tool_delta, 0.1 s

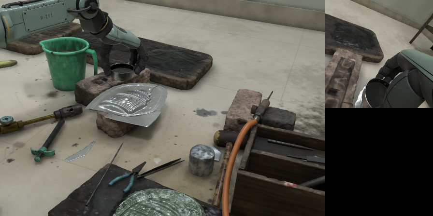R -103 488 1088, -3 99 15, 84 -5 54, 65, tips 20 15 149, 27 98 150, 5 100 150, -16 94 145. Camera 628, 2 50 87, 100 -5 0

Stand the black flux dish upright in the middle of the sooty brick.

R550495507500500500485t501513499i500491499m500494500r500500500
